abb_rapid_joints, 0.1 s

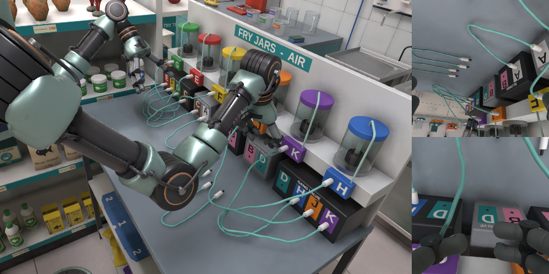R joints 33 20 93 17 -112 -85, 593 -359 1027, 25 -4 -97, 8 100 -2, 24, tips 0 -21 129, 12 20 130, -12 20 131. L joints 32 -8 95 37 -113 -149, 558 38 1069, 9 -66 -75, 99 14 0, 126, tips 0 75 146, 12 -74 146, -12 -74 147. Torso joints 779. Base. Camera -28 -668 1516, 63 51 -59, 67 -74 7
T_ROB_R: MoveAbsJ [33.0,19.5,93.5,17.2,-111.7,-85.4], vmax, fine, tool0;
T_ROB_R: g_MoveTo 23.6;
T_ROB_R: Set_thumb [0.0,-20.9,129.2];
T_ROB_R: Set_index [11.5,19.7,130.5];
T_ROB_R: Set_middle [-11.5,20.0,130.8];
T_ROB_L: MoveAbsJ [32.4,-8.1,95.3,37.1,-113.0,-148.8], vmax, fine, tool0;
T_ROB_L: g_MoveTo 126.1;
T_ROB_L: Set_thumb [0.0,75.3,145.5];
T_ROB_L: Set_index [11.5,-73.8,146.5];
T_ROB_L: Set_middle [-11.5,-73.7,146.9];
Set_torso [779.4];
Set_base [0.0,0.0,0.0];

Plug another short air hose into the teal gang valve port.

T_ROB_R: MoveAbsJ [27.1,16.5,97.2,15.4,-109.4,-85.7], vmax, fine, tool0;
T_ROB_R: Set_thumb [0.0,-21.0,129.6];
T_ROB_R: Set_index [11.5,20.0,130.8];
T_ROB_R: Set_middle [-11.5,19.7,130.7];
T_ROB_L: MoveAbsJ [32.4,-8.2,95.4,37.0,-113.1,-148.8], vmax, fine, tool0;
T_ROB_L: g_MoveTo 125.9;
T_ROB_L: Set_thumb [0.0,75.6,145.8];
T_ROB_L: Set_index [11.5,-74.4,146.8];
T_ROB_L: Set_middle [-11.5,-74.0,146.8];
Set_base [0.1,-0.1,0.0];
